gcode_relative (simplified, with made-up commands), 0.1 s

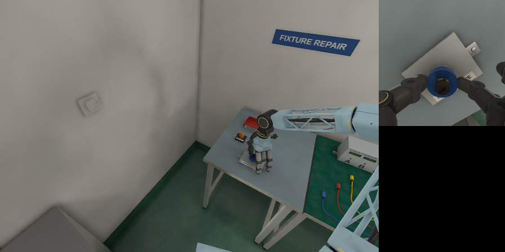R 701 0 55, 0 -1 -100, -88 -47 0, 42, tips 0 -33 175, 30 94 176, 0 32 178, -30 94 177. Camera 22 222 839, 72 17 -67, 23 -97 0

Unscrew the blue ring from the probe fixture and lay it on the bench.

G91 G1 X0.0 Y0.0 Z0.0 A0.0 B0.0 C0.0 S27.1
M100 (thumb) 0.0 -8.1 2.0
M100 (middle) 0.0 12.9 5.0
